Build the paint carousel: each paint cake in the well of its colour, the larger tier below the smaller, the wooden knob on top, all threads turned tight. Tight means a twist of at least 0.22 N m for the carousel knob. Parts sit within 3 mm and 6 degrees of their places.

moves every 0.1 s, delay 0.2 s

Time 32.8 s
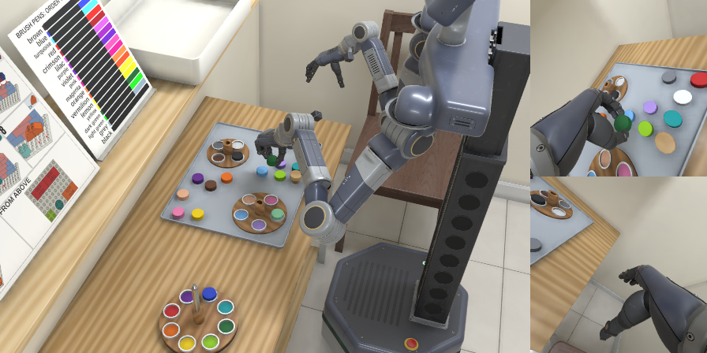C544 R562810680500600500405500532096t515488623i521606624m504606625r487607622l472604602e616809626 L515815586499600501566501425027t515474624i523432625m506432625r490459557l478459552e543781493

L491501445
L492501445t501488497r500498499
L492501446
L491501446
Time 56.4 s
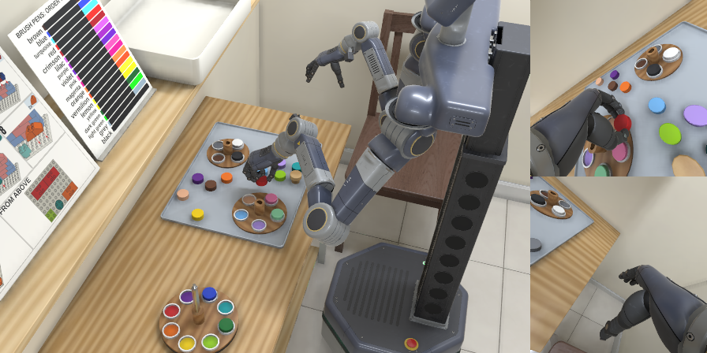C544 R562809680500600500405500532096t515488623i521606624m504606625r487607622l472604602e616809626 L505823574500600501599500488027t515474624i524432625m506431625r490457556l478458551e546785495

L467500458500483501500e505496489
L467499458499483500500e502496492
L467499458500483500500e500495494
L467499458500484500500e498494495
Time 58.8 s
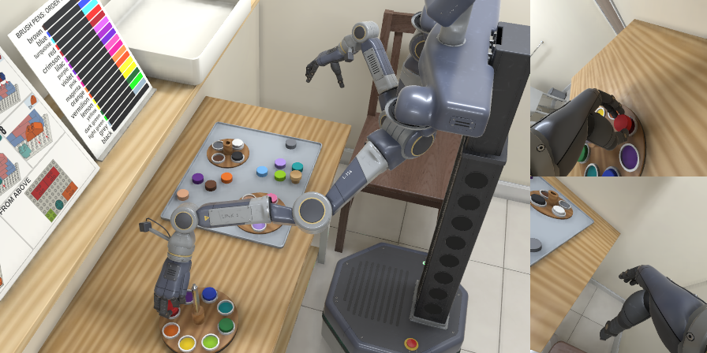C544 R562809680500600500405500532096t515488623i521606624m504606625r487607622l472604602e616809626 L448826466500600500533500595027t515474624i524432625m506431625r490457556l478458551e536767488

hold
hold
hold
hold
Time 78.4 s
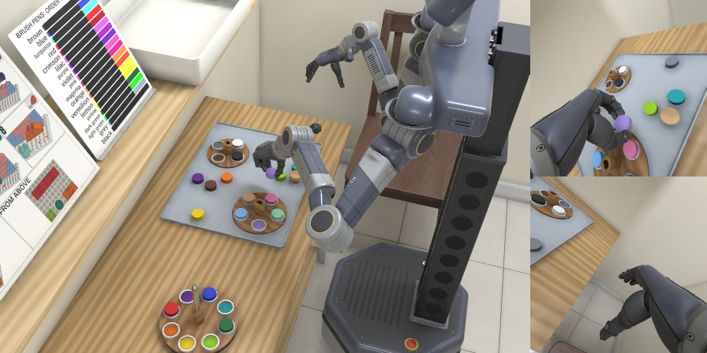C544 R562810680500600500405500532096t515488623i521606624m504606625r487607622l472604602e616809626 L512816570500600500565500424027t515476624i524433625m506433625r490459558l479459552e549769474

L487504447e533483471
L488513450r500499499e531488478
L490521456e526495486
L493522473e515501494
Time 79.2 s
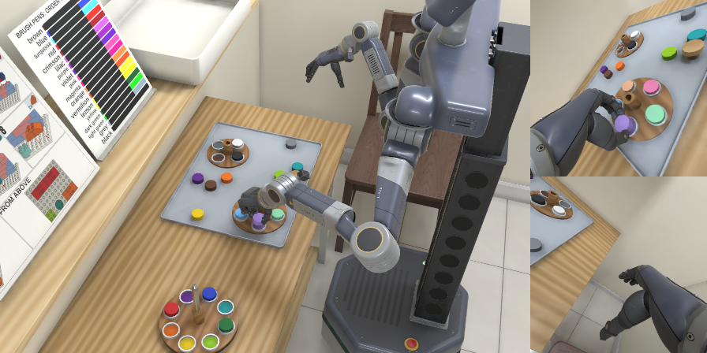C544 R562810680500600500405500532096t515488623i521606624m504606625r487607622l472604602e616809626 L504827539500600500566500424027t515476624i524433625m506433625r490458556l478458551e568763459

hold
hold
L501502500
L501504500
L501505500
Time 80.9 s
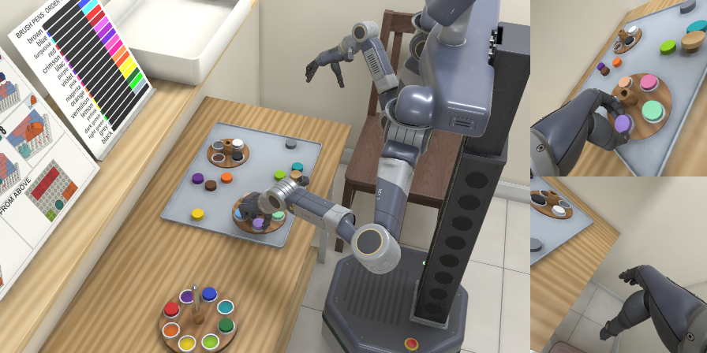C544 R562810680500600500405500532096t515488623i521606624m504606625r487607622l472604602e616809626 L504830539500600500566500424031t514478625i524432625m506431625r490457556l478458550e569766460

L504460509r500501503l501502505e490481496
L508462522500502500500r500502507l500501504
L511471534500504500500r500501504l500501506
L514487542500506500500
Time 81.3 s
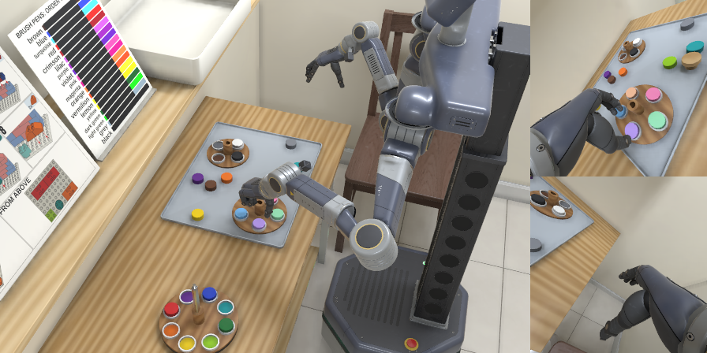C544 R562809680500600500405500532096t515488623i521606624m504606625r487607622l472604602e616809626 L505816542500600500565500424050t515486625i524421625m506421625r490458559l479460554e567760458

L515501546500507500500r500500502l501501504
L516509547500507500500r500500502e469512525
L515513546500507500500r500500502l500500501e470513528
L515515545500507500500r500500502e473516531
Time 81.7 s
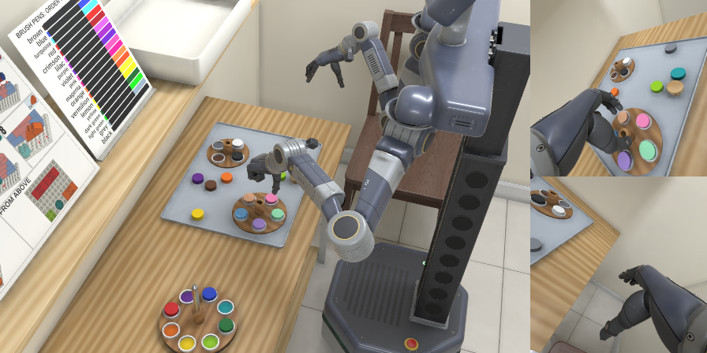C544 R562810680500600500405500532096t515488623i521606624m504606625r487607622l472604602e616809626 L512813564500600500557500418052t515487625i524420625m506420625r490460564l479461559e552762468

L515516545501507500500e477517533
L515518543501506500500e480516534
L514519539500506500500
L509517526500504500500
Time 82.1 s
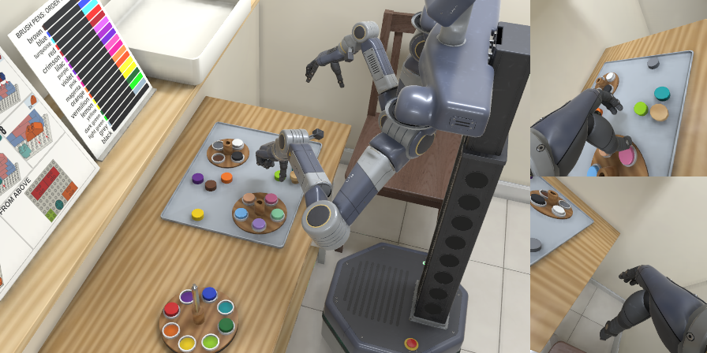C544 R562809680500600500405500532096t515488623i521606624m504606625r487607622l472604602e616809626 L518820581500600500549500413052t515487625i524420625m506420625r490460566l478461560e543767479

L505513513501502501500
L503509505501501501500
L501505501
L500502499
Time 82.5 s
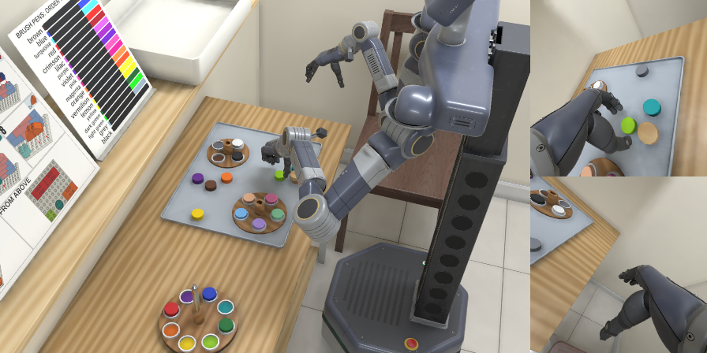C544 R562810680500600500405500532096t515488623i521606624m504606625r487607622l472604602e616809626 L521827591500600500544500410052t515487625i524420625m506420625r490460566l478461560e539773489

hold
hold
hold
L501506499t500491500i500509500m500509500
L502512499t500488500i500512500m500512500
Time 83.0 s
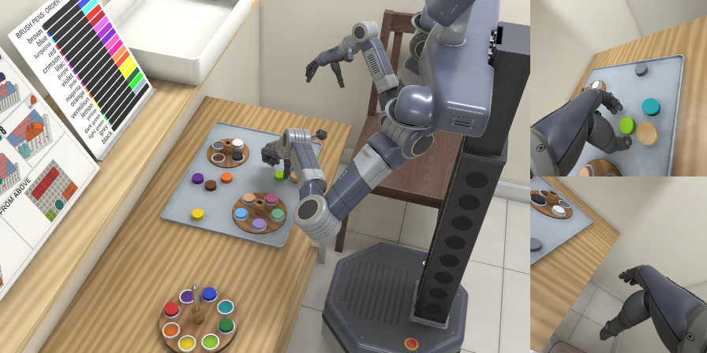C544 R562810680500600500405500532096t515488623i521606624m504606625r487607622l472604602e616809626 L521828591500600500544500410052t515487625i524420625m506420625r490460566l478461560e539774489

L501512499t500488500i500512500m500512500
L501508499t500496500i500506500m500505500
Lt500496500m500503500
L501501500t500496499i499502499m500502499
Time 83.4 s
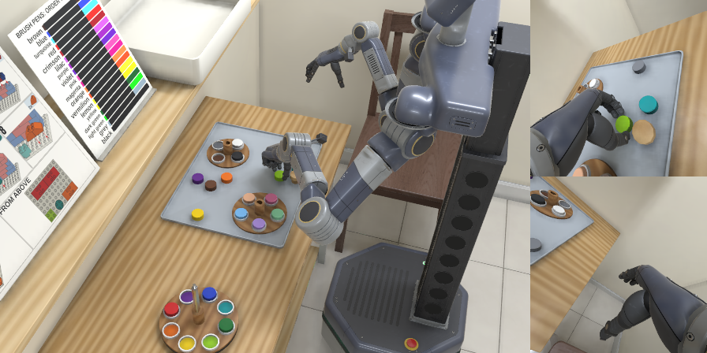C544 R562810680500600500405500532096t515488623i521606624m504606625r487607622l472604602e616809626 L521832591500600500544500410031t515477625i524431626m506431625r490460566l478461560e541776489

Lt500491498i499504499m500505498r500500498l501499498
L501499499t501489497i499506499m500506498r500500497
L501492499l501500497
L500482497500499500500t501488497i499507498m500507498r500500497l500500497
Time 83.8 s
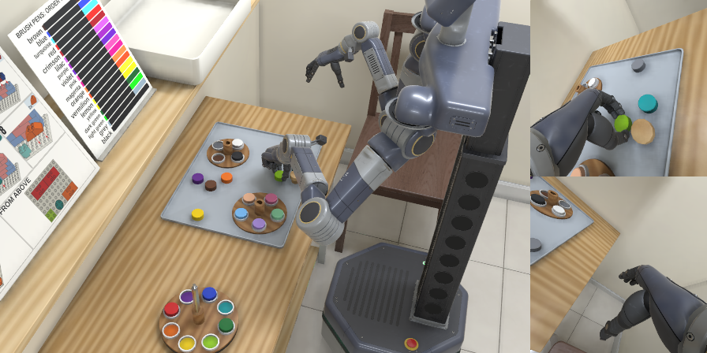C544 R562810680500600500405500532096t515488623i521606624m504606625r487607622l472604602e616809626 L521833591500600500544500410028t515475624i524433625m506432625r490460565l479461559e541776489

L498470489500497500500r500500497e497485490
L496463479500495500500t500489497m500506498r500500497l500500498e500480481
L494468466500493500500t501489498i499505499r500500497l500499498e510481472
L492478456500493500500l501499498
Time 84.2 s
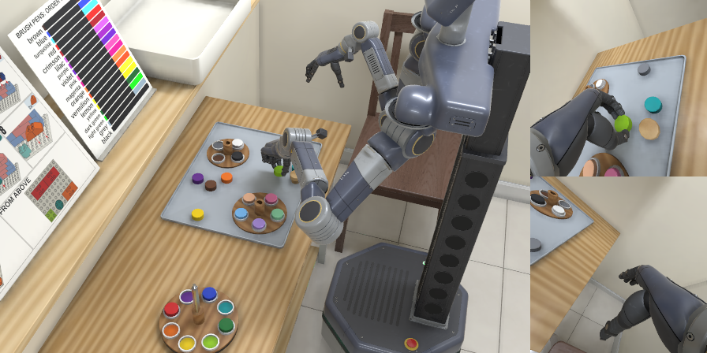C544 R562810680500600500405500532096t515488623i521606624m504606625r487607622l472604602e616809626 L520821586500600500548500412027t515475624i524434625m506433625r490460560l479460555e541770484

L491488450500494500500t501488497i499506499m500506498r500499497l500499498
L491496448500494499500
L491500449500493499500t501489498i499505499l500499498e535486468
L491501449499493500500t501490498r499499499
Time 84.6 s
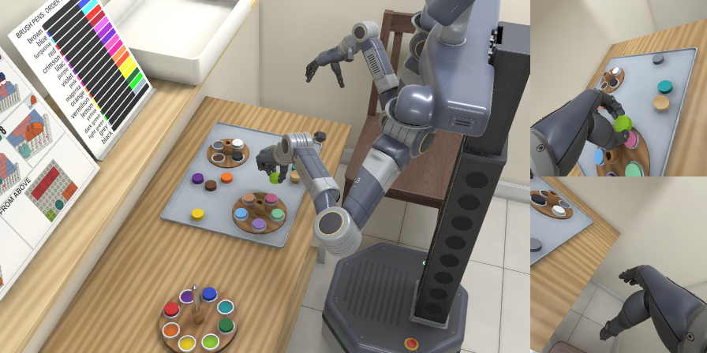C544 R562810680500600500405500532096t515488623i521606624m504606625r487607622l472604602e616809626 L516815568500600501556501417027t515475624i524434626m506433625r491459558l479459553e549766472

L490501449499494500500m500505499l500499499
L490501448500494500500t500490498r499498499
L490501448500493500500t500491498
L490501449499493500500i500504499e530487487
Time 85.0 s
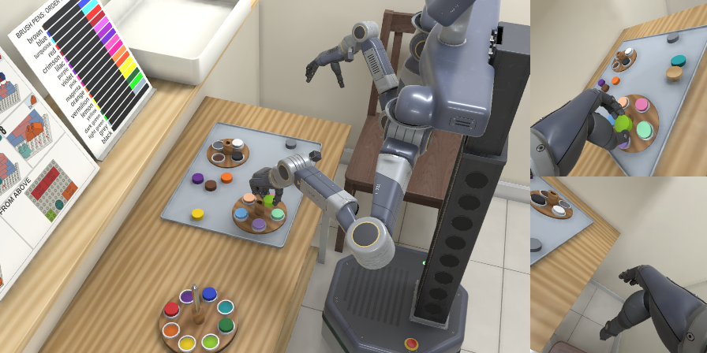C544 R562810680500600500405500532096t515488623i521606624m504606625r487607622l472604602e616809626 L510816542500600500565500424027t515476624i524434626m506433626r490458556l478458551e570758457

L490501449499494500500t501492498e527487490
L490500449500494500500m500504498e526491493
L490500449500493500500t501492499r500500501e524496495
L491501449499493500500t501491498e521499497
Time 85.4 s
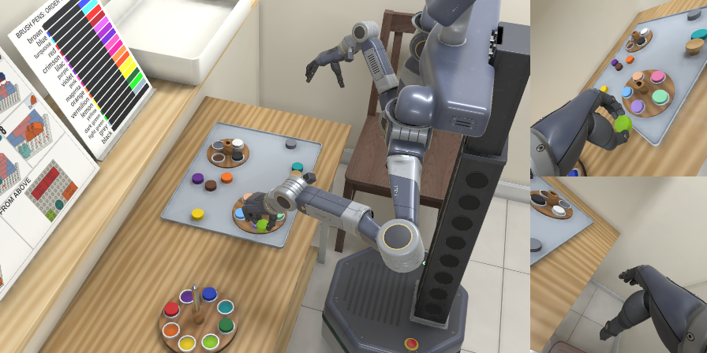C544 R562809680500600500405500532096t515488623i521606624m504606625r487607622l472604602e616809626 L506816522500600500571500430028t515476624i524434626m507433626r490457556l478458551e580754452

L491501449499494500500t501489498i499505499m500505499e517501499
L490500449500494500500r500500499e513502500
L490500449500493500500e509502500
L490500449499493500500t501491498e505502500
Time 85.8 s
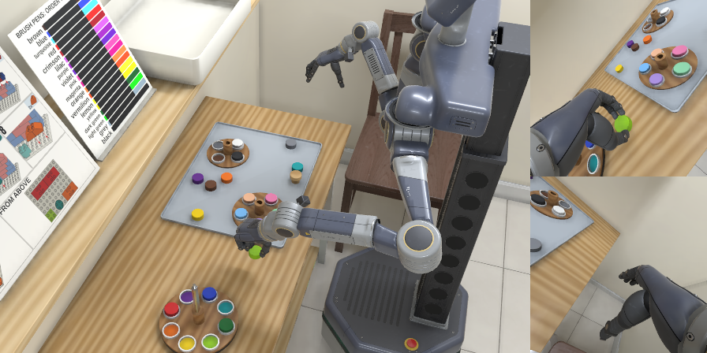C544 R562809680500600500405500532096t515488623i521606624m504606625r487607622l472604602e616809626 L501817499500600500578500438027t515476624i524434626m507433625r490457557l478458551e589754451

L491501449499494500500i499504499e501503501
L490501449500494500500t500492499e497502501
L487501450500493500500e492502501
L484501451499493500500t500493499m499504499r500500501e485502501
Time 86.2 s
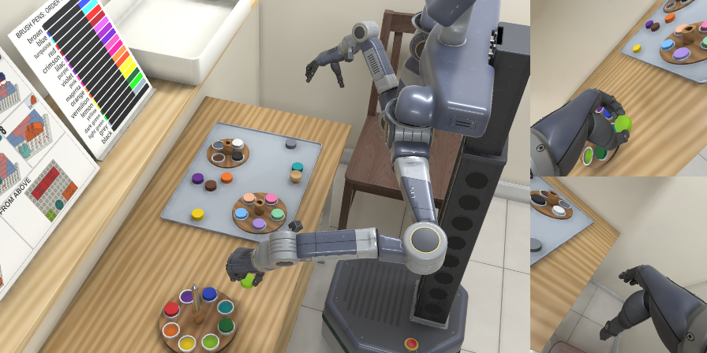C544 R562809680500600500405500532096t515488623i521606624m504606625r487607622l472604602e616809626 L496817476500600500584500446027t515476624i524434626m507433626r490457556l478458551e592755451

L479502454499494500500i500503499l501501501e477501502
L474504458500495501500t501494499m500503499r500500501e468502504
L468507464t501495499i500502500r500501502l501501502e458503509
L466511471499499500500
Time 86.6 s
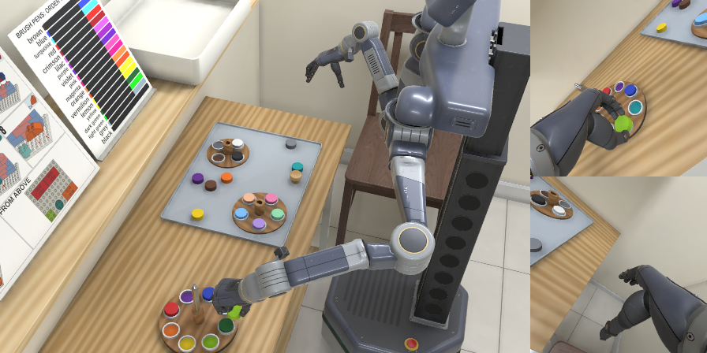C544 R562809680500600500405500532096t515488623i521606624m504606625r487607622l472604602e616809626 L485819452500600501589500455028t515476625i524434625m506433626r490457557l479459552e581756453

L476513482t500495499i499502499r500501502l500500502
L489514492i499502499m500502499
L497509497r500500501l500501501
L500505499t500493499i500503500m500503499
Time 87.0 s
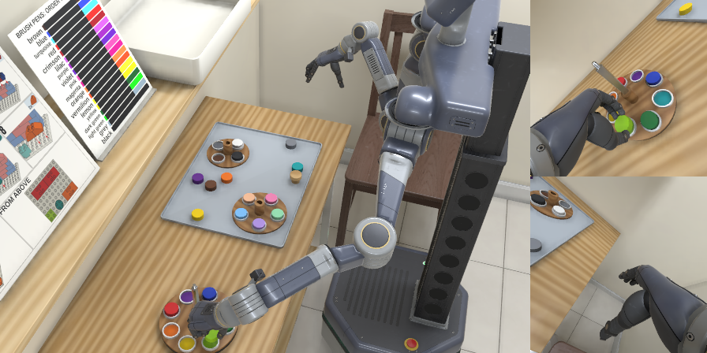C544 R562810680500600500405500532096t515488623i521606624m504606625r487607622l472604602e616809626 L474825444501600500589499455028t516476625i524433625m506433626r490459559l478459554e565758458

Lt500491498i499504499m500504498r500500499l501500500
Lm500505498r500499498l500499498
Li499504499m500504499
Lr500499498
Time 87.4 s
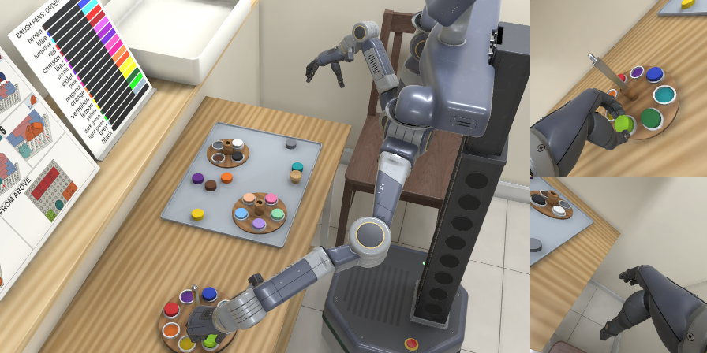C544 R562809680500600500405500532096t515488623i521606624m504606625r487607622l472604602e616809626 L474827443501600500590500456028t515476625i524434626m506433625r490459559l479460554e564759459

Lt501491498m500505499
Ll500499499
L502498501r500499499
Lt500492498
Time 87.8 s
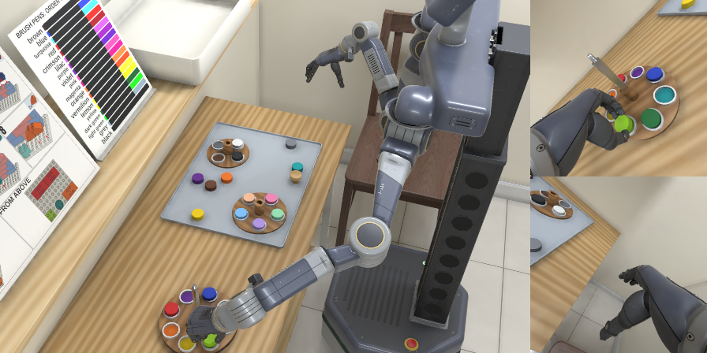C544 R562809680500600500405500532096t515488623i521606624m504606625r487607622l472604602e616809626 L474827444501600500590499456027t515476624i524433626m506433626r490457557l478459552e564759459

hold
hold
L501500500
L501502500
L501504501t501490498m500505498
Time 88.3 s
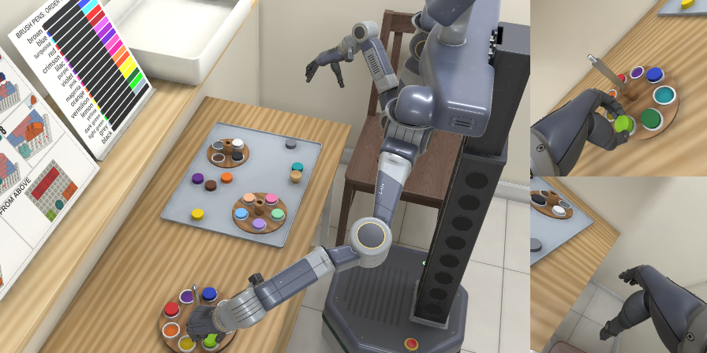C544 R562809680500600500405500532096t515488623i521606624m504606625r487607622l472604602e616809626 L474826444501600500590499456028t515476624i524434626m506433626r490457556l478458551e564759459

L500505501500500501500i500505499
L500503501
hold
Li499504499
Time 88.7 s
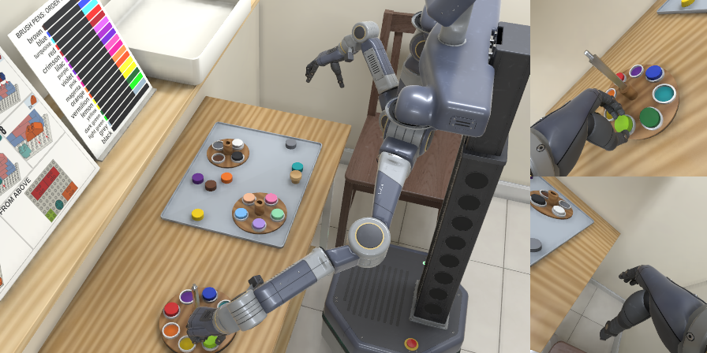C544 R562809680500600500405500532096t515488623i521606624m504606625r487607622l472604602e616809626 L473829444500600500590500456027t515476624i524434626m506433625r490457556l478458551e564760460

hold
Lt500493499i499503499m500504499
L502500501t500498500i500501500m500501500
L502501501t500501500i500499500m500499500
Lt500502500i500498500m500498500
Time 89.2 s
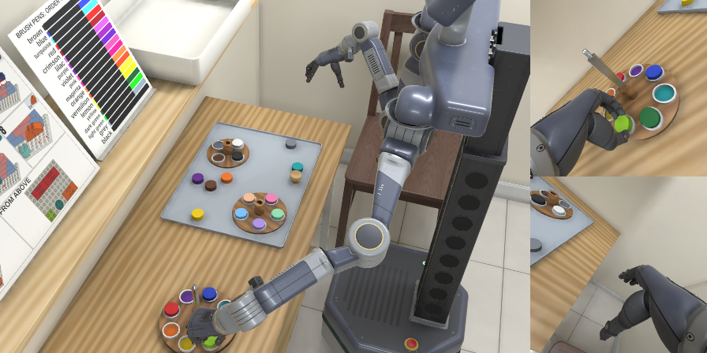C544 R562809680500600500405500532096t515488623i521606624m504606625r487607622l472604602e616809626 L473829444500600500590500456028t515477624i524434625m506433626r490457556l478458551e564761460

L501497500t500503500i500497500m500497500
L502490501t500504500i500496500m500496500
L507482502t500510500i500488500m500489500r500502504l501502503
L523480506t500507500r500501504l500501503e531492485
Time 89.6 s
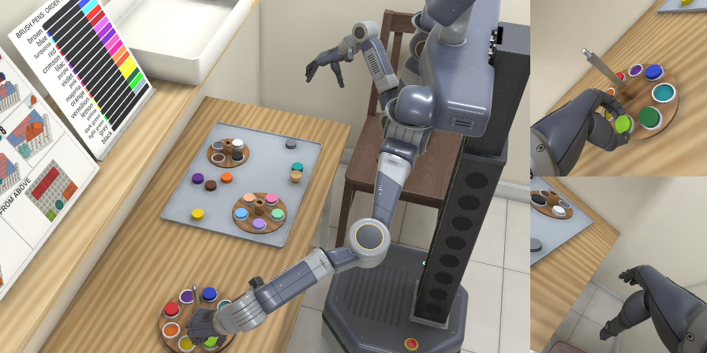C544 R562809680500600500405500532096t515488623i521606624m504606625r487607622l472604602e616809626 L474828444500600500590500456035t515480624i524430626m506429626r490457556l478458551e565760459

L537483513r500501504l501502505e548493483
L539490529r500500504l500500503e550498488
L532496543501500500500r500500502l500500503e541500494
L524499552r500500502l500500502e531499497
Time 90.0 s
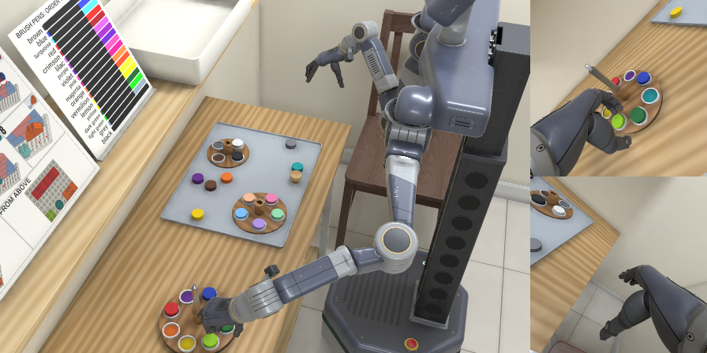C544 R563809680500600500405500532096t515488623i521606624m504606625r487607622l472604602e616809626 L487821450500600499590500456052t515487624i524420626m507420626r490458562l478460556e583758453

L519499554r500500502e522496498
L517499554e515494498
L516499554r500501501l501500501e509493498
L516499554i499500500r500501501e504493498
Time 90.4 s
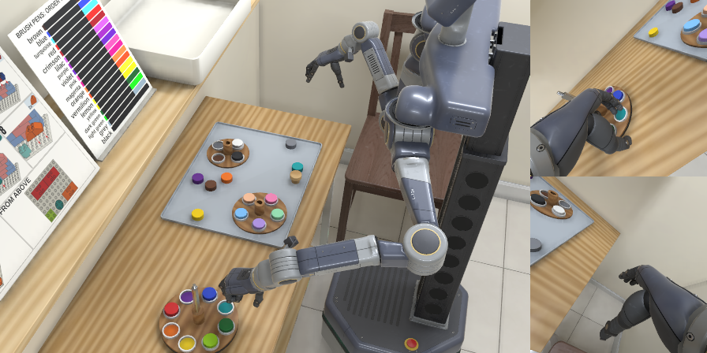C544 R562809680500600500405500532096t515488623i521606624m504606625r487607622l472604602e616809626 L495821470500600500590500456052t515487624i524420626m507420626r490458564l478460558e593757452

L516499554l500501501
L516499554r500501501l500501501
L516499554
L516499554e490508502
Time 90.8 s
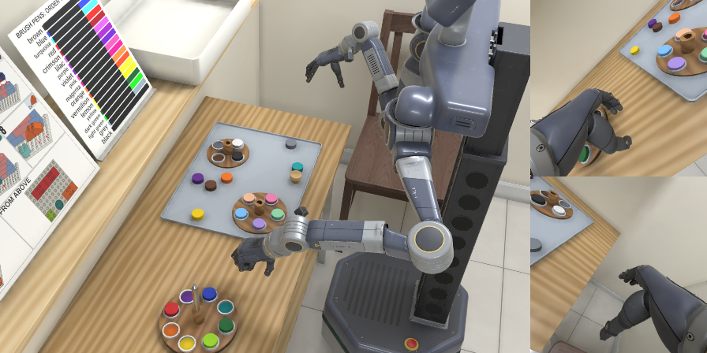C544 R562809680500600500405500532096t515488623i521606624m504606625r487607622l472604602e616809626 L502821493500600500590500456052t515487624i523420626m507420626r490459565l478461559e595754451

L516499554e482506502
L516499553e479513505
L516499553
L516499553
